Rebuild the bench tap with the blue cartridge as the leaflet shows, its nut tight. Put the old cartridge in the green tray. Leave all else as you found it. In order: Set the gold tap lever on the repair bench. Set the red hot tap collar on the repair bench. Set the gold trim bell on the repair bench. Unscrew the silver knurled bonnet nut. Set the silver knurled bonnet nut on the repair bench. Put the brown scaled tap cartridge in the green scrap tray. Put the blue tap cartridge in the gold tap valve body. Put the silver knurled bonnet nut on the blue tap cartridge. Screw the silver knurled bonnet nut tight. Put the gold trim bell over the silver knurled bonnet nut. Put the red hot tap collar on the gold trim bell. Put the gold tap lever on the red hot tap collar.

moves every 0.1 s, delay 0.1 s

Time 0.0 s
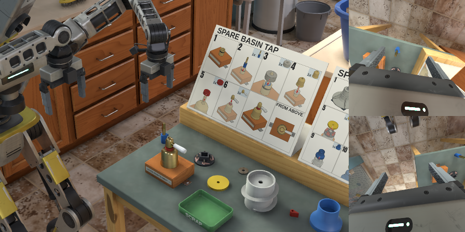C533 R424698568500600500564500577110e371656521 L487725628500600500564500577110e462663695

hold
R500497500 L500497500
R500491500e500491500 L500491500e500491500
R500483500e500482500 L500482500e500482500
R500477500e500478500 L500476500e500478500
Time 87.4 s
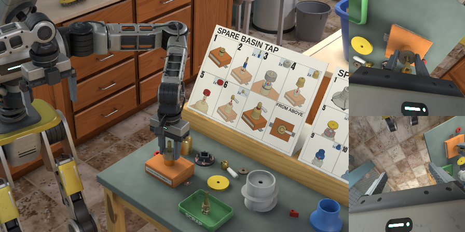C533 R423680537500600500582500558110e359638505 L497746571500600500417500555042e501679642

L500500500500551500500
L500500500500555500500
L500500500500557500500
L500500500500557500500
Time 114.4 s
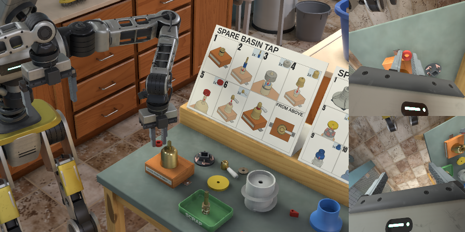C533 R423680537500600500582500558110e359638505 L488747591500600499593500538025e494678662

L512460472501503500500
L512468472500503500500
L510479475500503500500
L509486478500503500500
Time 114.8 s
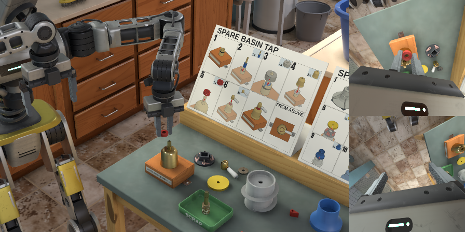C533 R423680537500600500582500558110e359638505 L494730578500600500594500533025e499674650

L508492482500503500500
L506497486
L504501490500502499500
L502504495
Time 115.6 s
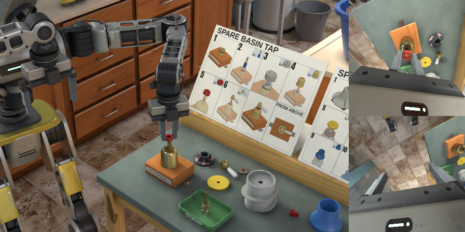C533 R423680537500600500582500558110e359638505 L497729571500600500596500529025e501673643

hold
L500501500
L500503500500499501500
L500505501500498501500
L500506500500496500500
L500506500500494500500
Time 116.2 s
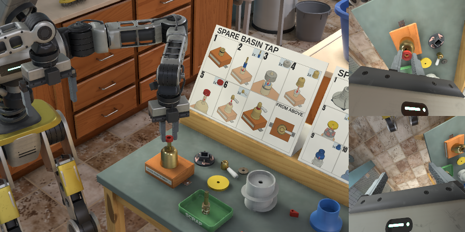C533 R423680537500600500582500558110e359638505 L497731572499600500595500530025e500674643

L500505500500493500500
L500506500500492500500
L500506500500493500500
L500505500500493500500
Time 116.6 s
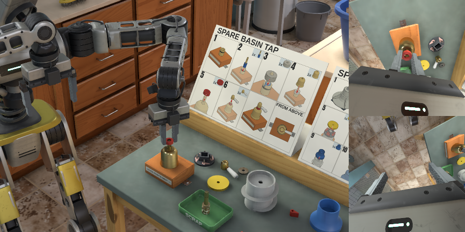C533 R423680537500600500582500558110e359638505 L497733571500600500591500541025e501675643

L500505500499493500500
L500505500499493500500
L500506500500493500500
L500506500500495500500
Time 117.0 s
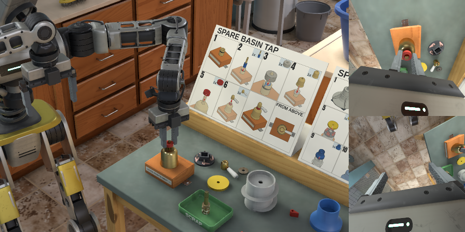C533 R423680537500600500582500558110e359638505 L497735571500600499587501550025e500675644

L500507500500497500500
L500505500
L500503500
hold
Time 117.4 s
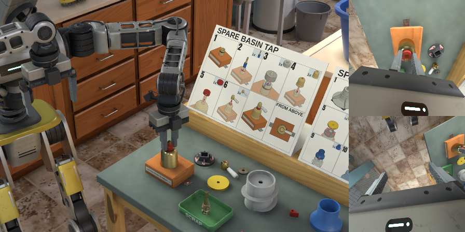C533 R423680537500600500582500558110e359638505 L497738571500600499584500554025e500676644

hold
L500501500501500500517
hold
L500500500500500500500
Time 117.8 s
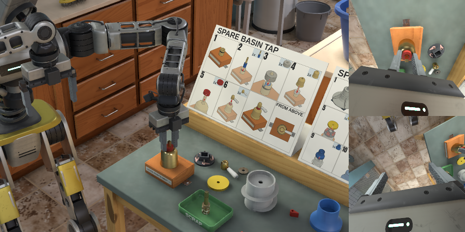C533 R423680537500600500582500558110e359638505 L497738571500600500584500554042e501676643

hold
L500498500
L500491500
L502483500
L512477502
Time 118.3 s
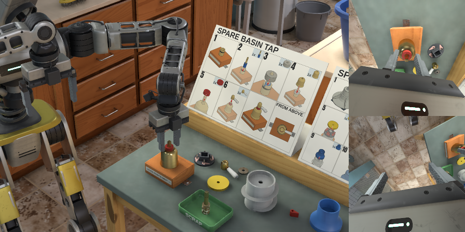C533 R423680537500600500582500558110e359638505 L497736571500600500584500554042e500675644

L525477504501500501500
L539491505502500502500e500495498
L550509506502500501500e501499494
L553523507502500500500e502504491
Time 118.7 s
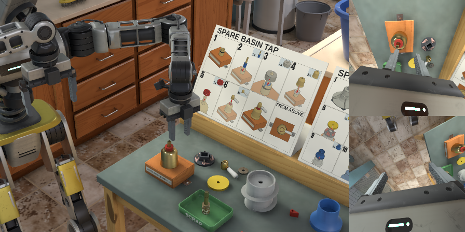C533 R423680537500600500582500558110e359638505 L510730573498600502584501554042e500673643

L551530508502500500500e502507488
L546532507502500501500
L540532505
L530528504501500500500
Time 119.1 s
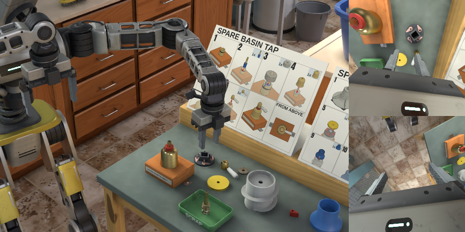C533 R423680537500600500582500558110e359638505 L529740576496600504584501554042e501676639

L521522503502500500500
L512516502
L506512501502500500500
L503507500
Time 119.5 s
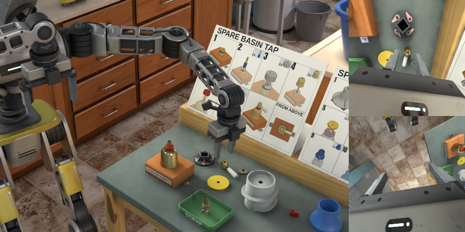C533 R423680537500600500582500558110e359638505 L539750578495600506584501554042e502680632

L501504500
hold
hold
hold
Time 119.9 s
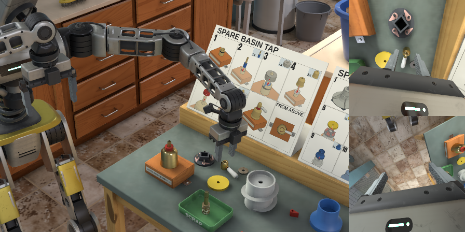C533 R423680537500600500582500558110e359638505 L540752578495600508584500554042e502681631

L501506499
L501512499
L500516499
L500517500
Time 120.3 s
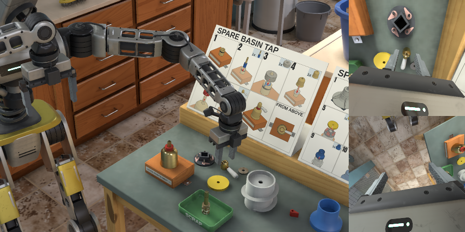C533 R423680537500600500582500558110e359638505 L540756578495600508584500555042e502682630

L500514500
L500510500
L500505500
L500503500
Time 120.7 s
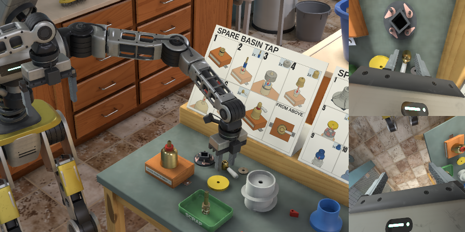C533 R423680537500600500582500558110e359638505 L540761578495600508584500554042e501685628

hold
hold
hold
L500500500500500500460
L500500500500500500460
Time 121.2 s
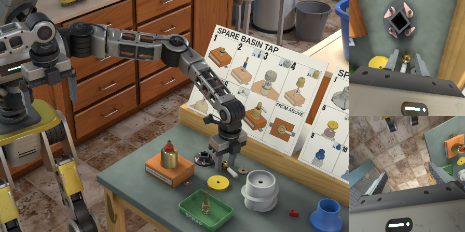C533 R423680537500600500582500558110e359638505 L540762578495600508584500554042e501685628

L500500500500500500461
hold
L499495500
L499486500
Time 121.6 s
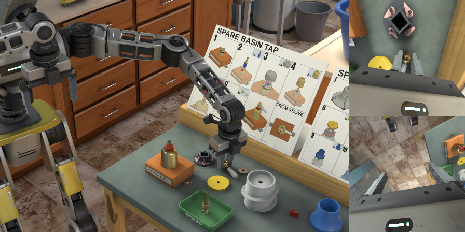C533 R423680537500600500582500558110e359638505 L540761578495600508584500554023e501685628

L492472499499498500500e502486511
L480459497499497500500e501480519
L468454496499496499500
L459457494499495499500
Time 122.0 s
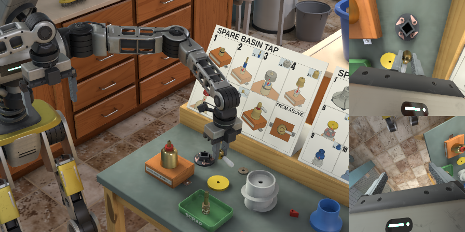C533 R423680537500600500582500558110e359638505 L534748577496600506582500557023e502679633

L454464494499494500500
L452469494499494500500
L455476495499493500500
L461482495499493500500
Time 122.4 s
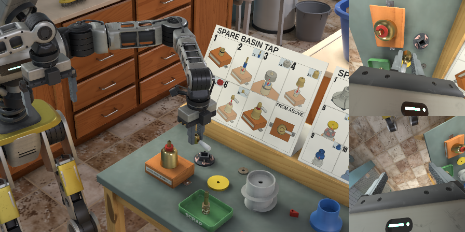C533 R423680537500600500582500558110e359638505 L512732574497600504576500565023e501674643

L468488495498494500500
L474492496498494499500
L479496497499495499500e500497499
L484500497499496499500e500497498
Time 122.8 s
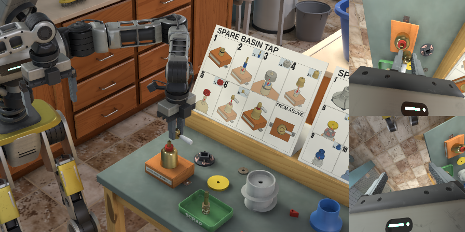C533 R423680537500600500582500558110e359638505 L501728572499600501570500571023e500673644

L490502498499497500500e500499500
L495503499499498499500e500501501
L498503499499499499500e500501501
L499503500e500501501
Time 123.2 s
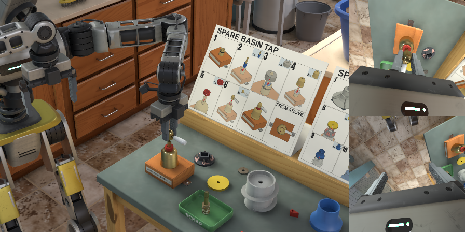C533 R423680537500600500582500558110e359638505 L497729571500600500567500574023e500673643

Le499498501
hold
hold
hold
